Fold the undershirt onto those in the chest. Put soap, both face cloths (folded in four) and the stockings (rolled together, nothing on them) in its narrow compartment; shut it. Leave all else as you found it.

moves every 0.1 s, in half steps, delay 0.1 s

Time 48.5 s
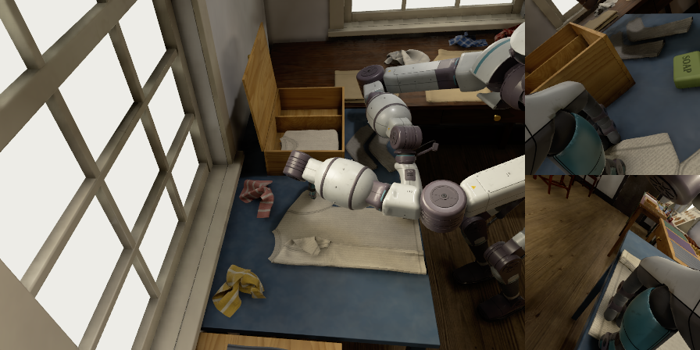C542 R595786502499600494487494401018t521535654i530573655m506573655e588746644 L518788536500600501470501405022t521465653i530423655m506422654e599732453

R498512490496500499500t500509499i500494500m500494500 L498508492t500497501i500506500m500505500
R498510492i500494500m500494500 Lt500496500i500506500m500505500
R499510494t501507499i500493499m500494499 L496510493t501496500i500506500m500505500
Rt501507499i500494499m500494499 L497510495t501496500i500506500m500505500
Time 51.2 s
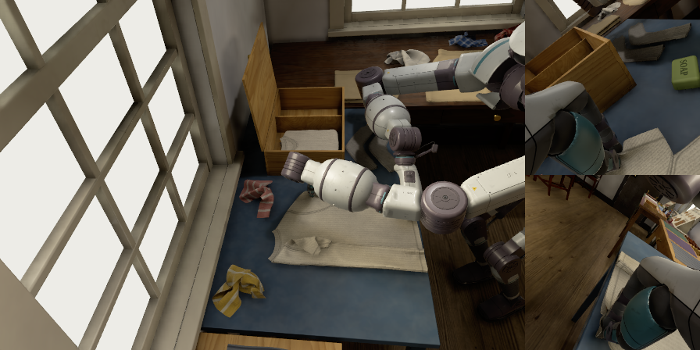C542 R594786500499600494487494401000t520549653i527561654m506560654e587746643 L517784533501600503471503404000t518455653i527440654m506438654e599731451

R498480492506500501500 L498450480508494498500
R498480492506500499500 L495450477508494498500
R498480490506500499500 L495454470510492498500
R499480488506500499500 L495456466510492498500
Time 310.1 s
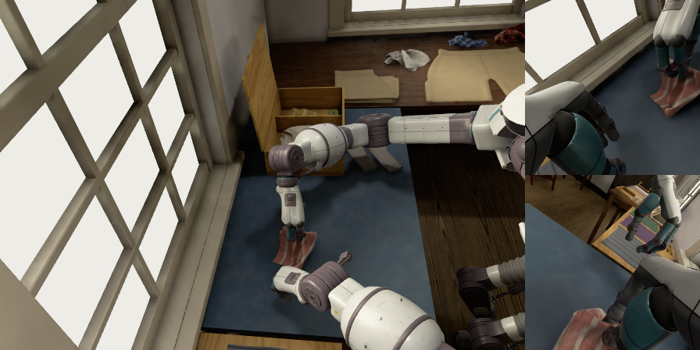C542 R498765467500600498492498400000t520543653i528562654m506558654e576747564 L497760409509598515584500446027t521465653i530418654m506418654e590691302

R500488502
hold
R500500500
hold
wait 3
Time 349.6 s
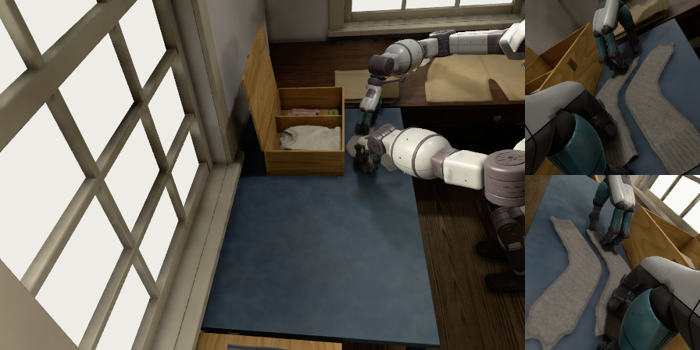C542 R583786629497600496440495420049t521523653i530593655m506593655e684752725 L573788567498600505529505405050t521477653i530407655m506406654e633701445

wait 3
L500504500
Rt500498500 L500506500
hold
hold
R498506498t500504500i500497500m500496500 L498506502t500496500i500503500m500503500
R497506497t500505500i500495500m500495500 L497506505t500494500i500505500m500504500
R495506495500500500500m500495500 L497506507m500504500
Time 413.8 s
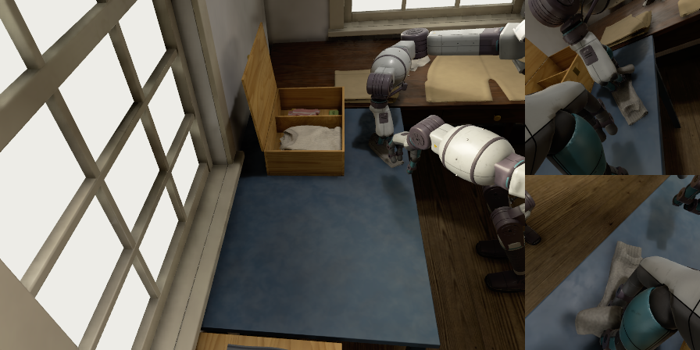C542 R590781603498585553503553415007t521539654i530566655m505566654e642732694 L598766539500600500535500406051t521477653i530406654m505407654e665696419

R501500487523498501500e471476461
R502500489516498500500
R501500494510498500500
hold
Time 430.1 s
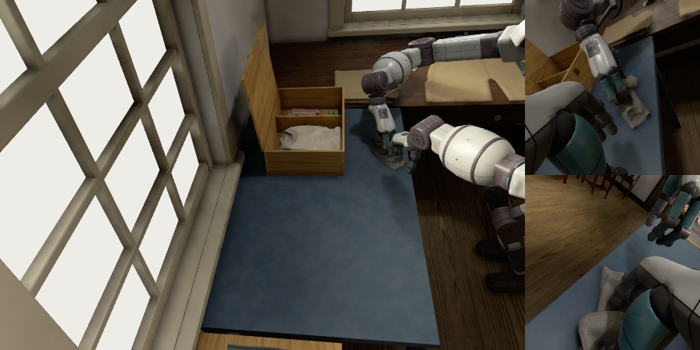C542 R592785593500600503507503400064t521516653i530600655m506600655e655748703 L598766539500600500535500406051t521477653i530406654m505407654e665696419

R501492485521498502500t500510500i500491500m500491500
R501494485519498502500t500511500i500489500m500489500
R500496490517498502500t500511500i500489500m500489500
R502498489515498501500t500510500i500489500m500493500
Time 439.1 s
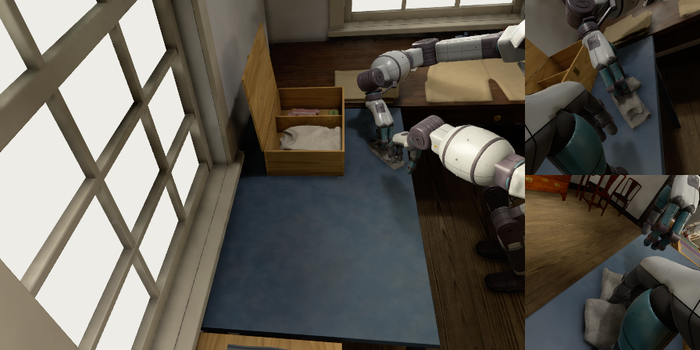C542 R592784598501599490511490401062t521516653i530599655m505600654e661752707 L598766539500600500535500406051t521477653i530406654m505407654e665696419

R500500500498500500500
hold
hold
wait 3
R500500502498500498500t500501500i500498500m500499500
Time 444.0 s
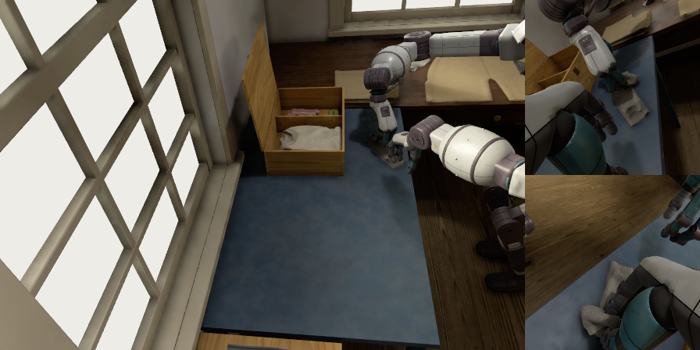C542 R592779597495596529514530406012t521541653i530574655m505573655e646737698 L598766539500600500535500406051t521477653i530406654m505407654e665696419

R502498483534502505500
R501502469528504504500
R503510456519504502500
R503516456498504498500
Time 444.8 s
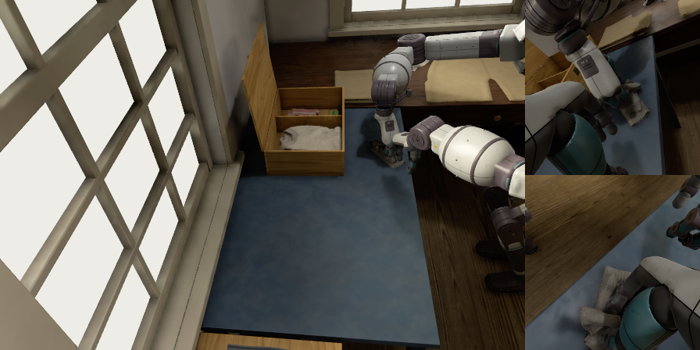C542 R592782587495591542509543410012t521541653i530574655m505573655e638735686 L598766539500600500535500406051t521477653i530406654m505407654e665696419

R500502502472500496500
R499502504481500498500
R498500502485500499500
R498500502
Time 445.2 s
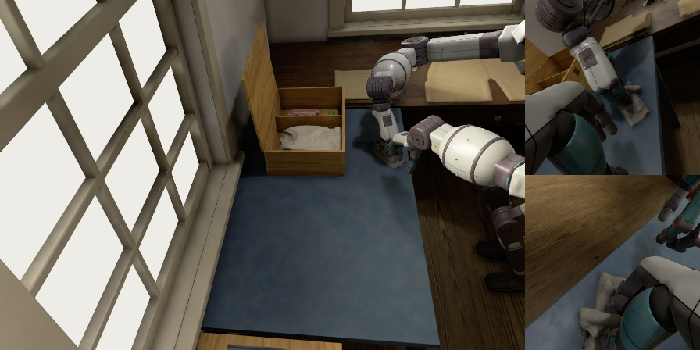C542 R592783587497597524511524404012t521541653i530574655m505573655e644742693 L598766539500600500535500406051t521477653i530406654m505407654e665696419

hold
hold
hold
hold
hold
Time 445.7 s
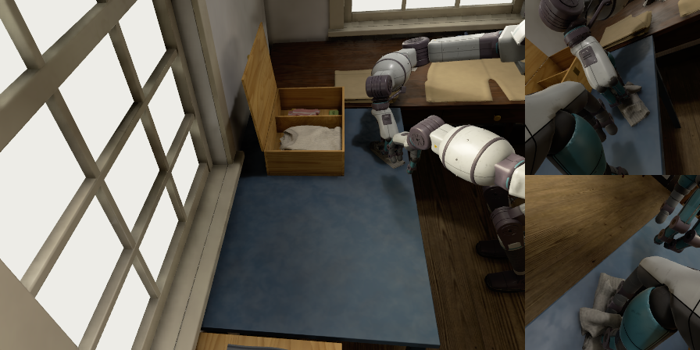C542 R592783587497598521511521403012t521541653i530574655m505573655e645743694 L598766539500600500535500406051t521477653i530406654m505407654e665696419

R500498502489500498500t500500499i500501500m500501500
R501498504481500498500t500495500i500506500m500507500
R501498506477500497500t500489500i500512500m500513500
R501498504479500497500t500488501i500512500m500513500
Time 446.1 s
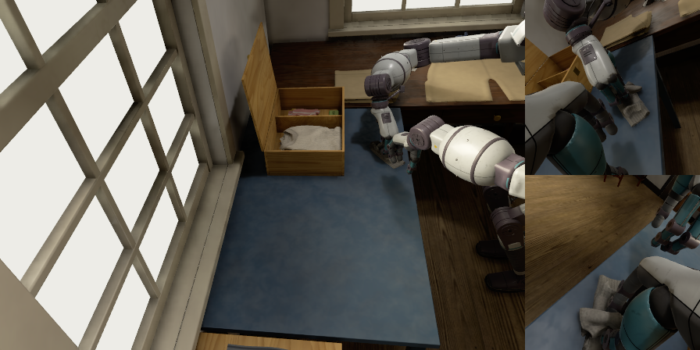C542 R592782587499599511511511401022t521536653i530579655m505579655e649746697 L598766539500600500535500406051t521477653i530406654m505407654e665696419

R500500498481500498500t500492500i500509500m500509500
R500500498483502498500
R500498498485502499500
R500496498485500499500e513510512
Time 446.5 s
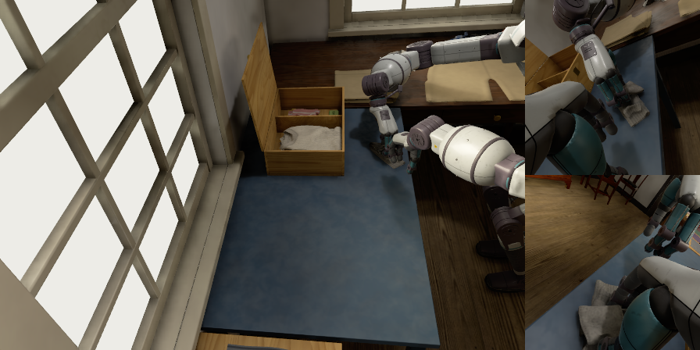C542 R592782586500600499510499401038t521529653i530588655m505588655e653750699 L598766539500600500535500406051t521477653i530406654m505407654e665696419

R499498496485500499500
R499496496485500497500
R500496498485500497500
R500496500485500497500
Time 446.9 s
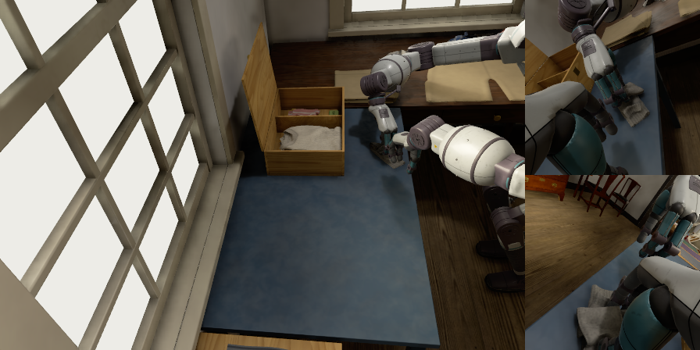C542 R592781585501599489511488401038t521529653i530588655m505588655e655753701 L598766539500600500535500406051t521477653i530406654m505407654e665696419

R500500502487500499500
R500498502489500498500
R500500500494500499500
hold
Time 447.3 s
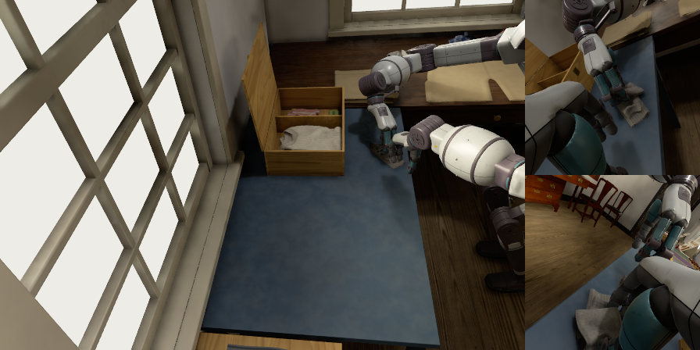C542 R592781585502598482511481402038t521529653i530588655m505588655e657756702 L598766539500600500535500406051t521477653i530406654m505407654e665696419

hold
hold
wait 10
R502500498506498501500t500498500i500502500m500502500
R503502495511494502500t500494500i500505500m500505500
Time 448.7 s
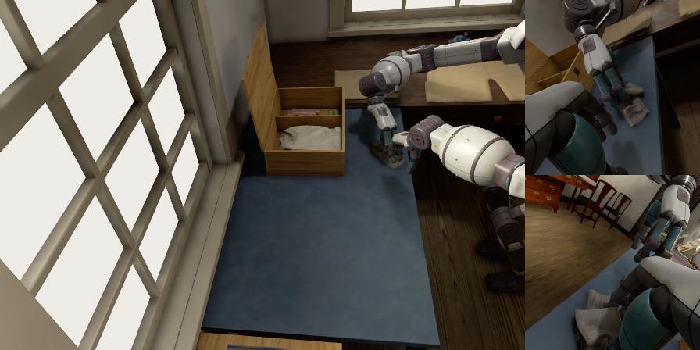C542 R592781585502598481511481402038t521529653i530588655m505588655e658756702 L598766539500600500535500406051t521477653i530406654m505407654e665696419

R504502491515492503500t500491500i500508500m500509500
R504504489515494503500t500489500i500510500m500511500
R504502489515494503500t500488500i500511500m500511500
R504504489515494501500
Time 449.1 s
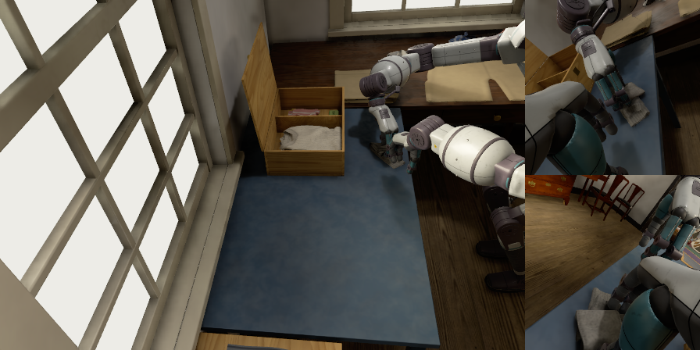C542 R593781584501600491515491402058t521519653i530597655m505598655e654753699 L598766539500600500535500406051t521477653i530406654m505407654e665696419

R504504491513492501500
R504502491511492502500
R504504491509492502500
R504504491509494502500
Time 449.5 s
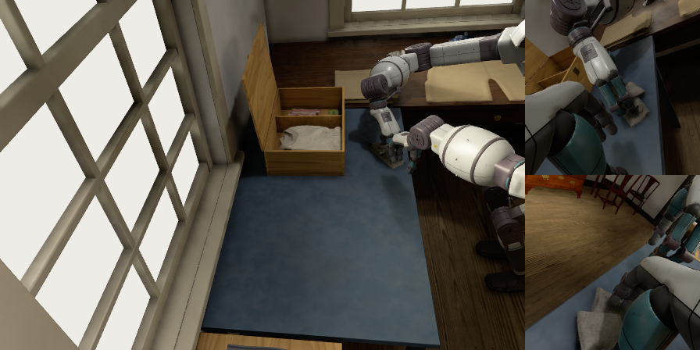C542 R594782582500600500520500402070t521512653i530603655m505603655e650751696 L598766539500600500535500406051t521477653i530406654m505407654e665696419

R505502493509494502500
R505502493509494502500
R503504493509496502500
R501506496509498502500e488484492
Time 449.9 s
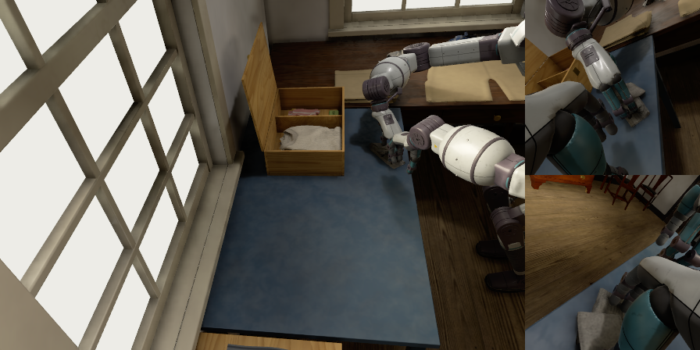C542 R594783581499600506524506403070t521512653i530603655m505603655e647749693 L598766539500600500535500406051t521477653i530406654m505407654e665696419

R502504498509500502500
R500502500509500502500
R502502500
hold
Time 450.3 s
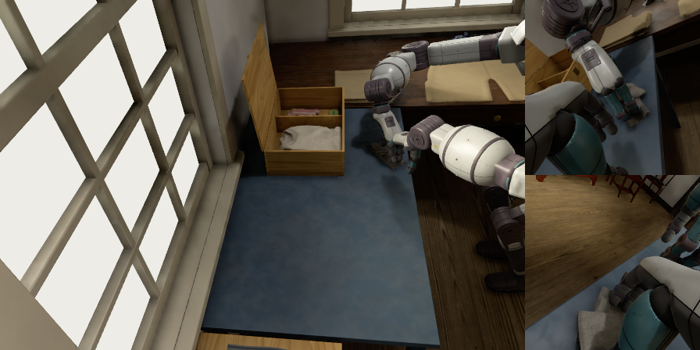C542 R595784581497599512524512404070t521512653i530603655m505603655e645746692 L598766539500600500535500406051t521477653i530406654m505407654e665696419

Rm501501500
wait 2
Rm500501500
R500500498502500502500t500504500i500497500m500497500
R501498494509500502500t500508500i500494500m500493500
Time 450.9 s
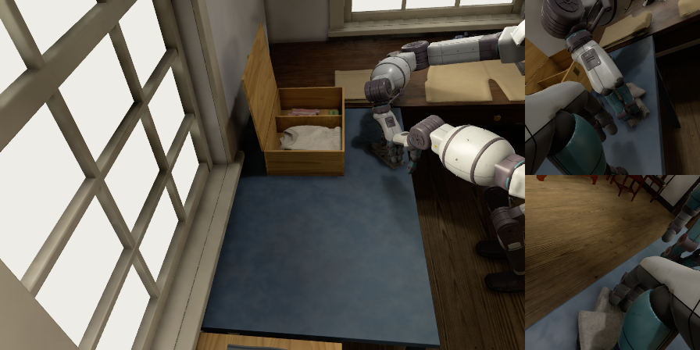C542 R595784581497599512524512404071t521512653i530603655m506604655e645746691 L598766539500600500535500406051t521477653i530406654m505407654e665696419

R502496489513500503500t500511500i500490500m500490500
R503496487513500503500t500511500i500489500m500488500
R504498489511500504500t501502500i500498500m500499500
R502498491509500502500t501510499i500493499m500497499
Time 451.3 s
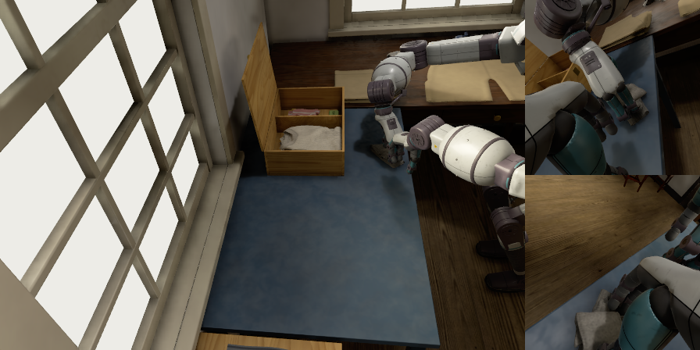C542 R595783579495598520524520405049t521523653i530593655m506592655e642743689 L598766539500600500535500406051t521477653i530406654m505407654e665696419

R502498491509500502500t500499500i500497500m500498500
R502500491t500503500i500496500m500495500
R504502491506500501500t500503500i500497500m500499500
R503502493506500501500t501514498i500491498m500497499
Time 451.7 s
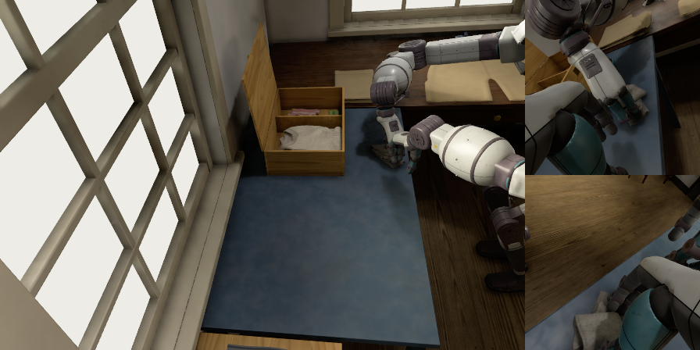C542 R595783577494597525523526406042t522526653i530589655m506590654e639741685 L598766539500600500535500406051t521477653i530406654m505407654e665696419

R503500493507500503500t500501500i500500499m500499500
R501500494i500502500
R501500496502500502500
hold
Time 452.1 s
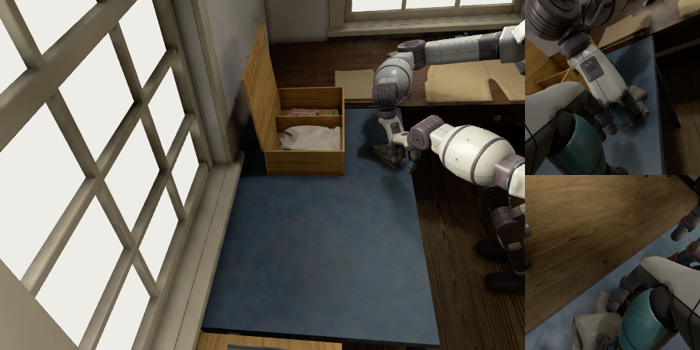C542 R596783576493596528523529407038t522529653i530588654m506589654e638740684 L598766539500600500535500406051t521477653i530406654m505407654e665696419

hold
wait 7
R500496502491498498500
R501494504480496494500
R499492506472494492500
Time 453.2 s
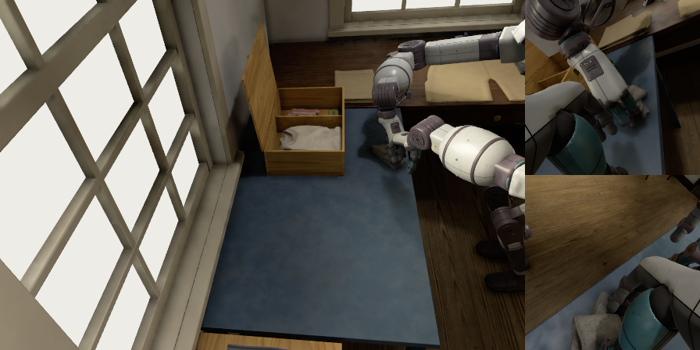C542 R596782576493597525524526406040t521527653i530588654m506589654e638741684 L598766539500600500535500406051t521477653i530406654m505407654e665696419

R500492508467492491500
R500488508465490489500
R500490508464488487500
R498492509464488487500e528536516
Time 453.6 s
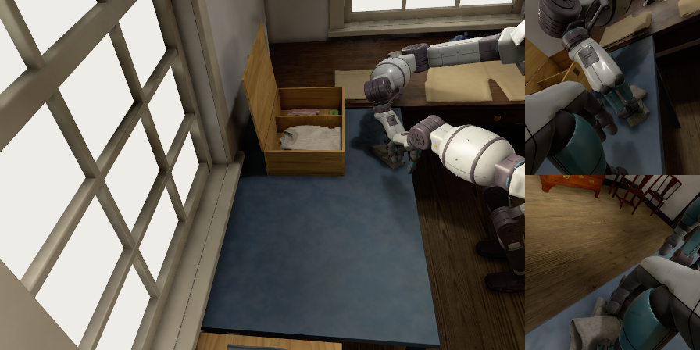C542 R596780577499600502531502405040t521527653i530588654m506589654e644748690 L598766539500600500535500406051t521477653i530406654m505407654e665696419

R498494509468488487500
R499496506479492490500
hold
R500500500
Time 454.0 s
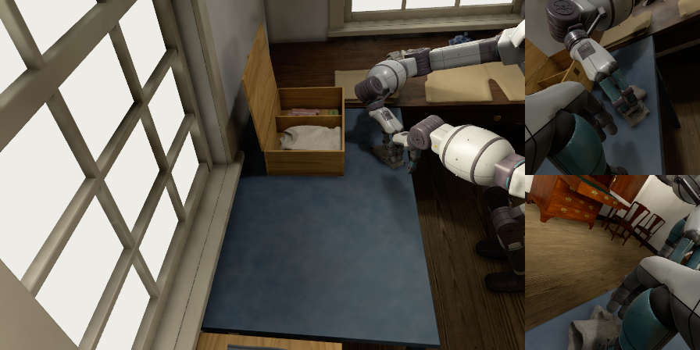C542 R596779577507598484537482409040t521527653i530588654m506589654e649754692 L598766539500600500535500406051t521477653i530406654m505407654e665696419

hold
hold
R499498506491496496500t500503500i500497500m500497500
R498498511482492494500t500507500i500494500m500493500
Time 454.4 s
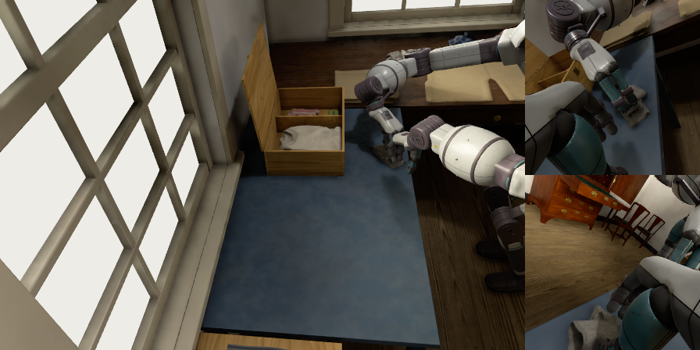C542 R596779577507598484537482409040t521527653i530588654m506589654e649755692 L598766539500600500535500406051t521477653i530406654m505407654e665696419

R497500513480490492500t500510500i500491500m499490500
R496500511484492493500t500511500i500489500m499489500
R496500509490492494500t500502500i500499500m500499500
R497502507495494497500t501509498i500494499m500497499
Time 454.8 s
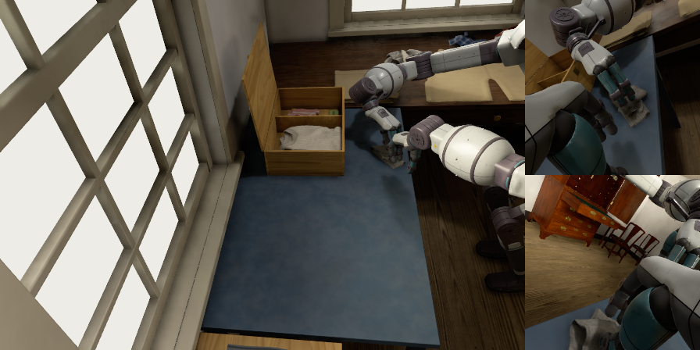C542 R596779579513595472542469414019t522538653i530578655m505578654e651759691 L598766539500600500535500406051t521477653i530406654m505407654e665696419

R497502505t500499500i500499500m500498500
R499504504504498501500t500502500i500496500m500496500
R498504502511500506500t499497500i500501500m500501500
R500506500519500510500t500509498i500494498m500498499
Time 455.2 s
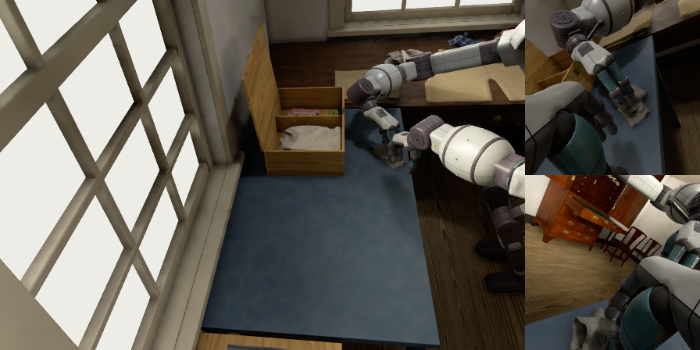C542 R596779581514595473544469415015t522539653i530576654m506576654e651760691 L598766539500600500535500406051t521477653i530406654m505407654e665696419

R502506498528500514500t501516496i500490497m500495498
R503506495533500517500t502519495i500488497m500493498e472452496
R503506493535500519500
R505508493535500519500t501507498
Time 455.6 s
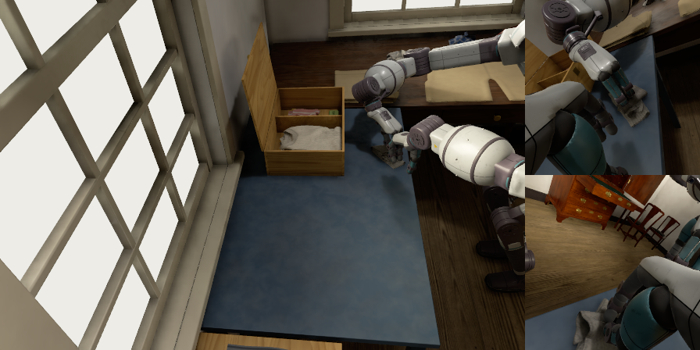C542 R595781581504600492545491411000t522551650i530569653m506571652e647753691 L598766539500600500535500406051t521477653i530406654m505407654e665696419

R504508491533498517500t500503499i499496499m500499500
R503506493528500514500t500500501i499498499m500500501
R501504496516500509500t500497501i500499500m500501501
R502502500t500496501i500500501m500501501
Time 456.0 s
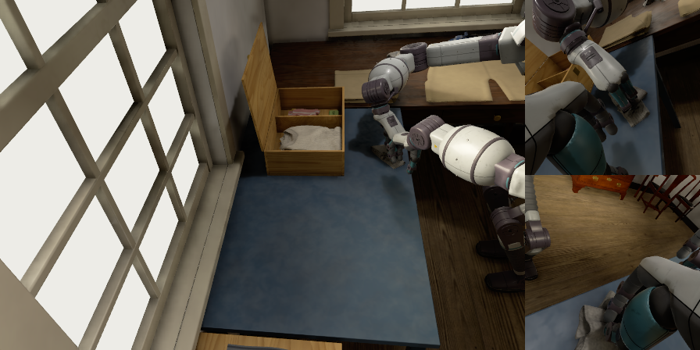C542 R596782580493599513545515412000t522551651i529569653m506570653e642745687 L598766539500600500535500406051t521477653i530406654m505407654e665696419

Rt500496501i500501501m500501501
Rt500496501i500502501
Rm500501501
Rt500497501
hold
